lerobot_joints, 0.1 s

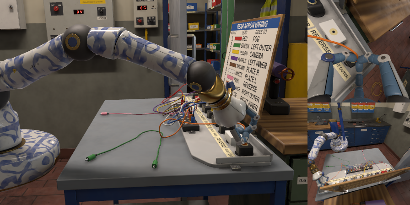R joints 14 60 -4 52 49 44 16, 810 -87 922, 61 32 -73, 50 -87 3, 2, tips 0 -13 132, 4 2 131, -8 6 130. Torso joints 493. Base. Camera 519 -863 1203, 3 97 -22, 100 -4 -3
{"j1.pos": 13.8, "j2.pos": 59.8, "j3.pos": -4.3, "j4.pos": 52.3, "j5.pos": 48.7, "j6.pos": 44.2, "j7.pos": 15.8, "grip.pos": 1, "thumb_x.pos": 0.0, "thumb_y.pos": -12.8, "thumb_z.pos": 132.0, "index_x.pos": 3.8, "index_y.pos": 2.2, "index_z.pos": 130.9, "middle_x.pos": -7.5, "middle_y.pos": 5.6, "middle_z.pos": 129.6, "t1.pos": 493.2, "forward.pos": 0.0, "left.pos": 0.0, "turn_left.pos": 0.0}

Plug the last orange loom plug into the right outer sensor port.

{"j1.pos": 14.1, "j2.pos": 60.7, "j3.pos": -4.2, "j4.pos": 52.1, "j5.pos": 48.6, "j6.pos": 44.0, "j7.pos": 15.4, "grip.pos": 0, "thumb_x.pos": 0.0, "thumb_y.pos": -2.8, "thumb_z.pos": 126.0, "index_x.pos": -10.6, "index_y.pos": -5.8, "index_z.pos": 121.4, "middle_x.pos": 0.1, "middle_y.pos": 0.2, "middle_z.pos": 123.2, "t1.pos": 492.4, "forward.pos": 0.0, "left.pos": 0.1, "turn_left.pos": 0.0}
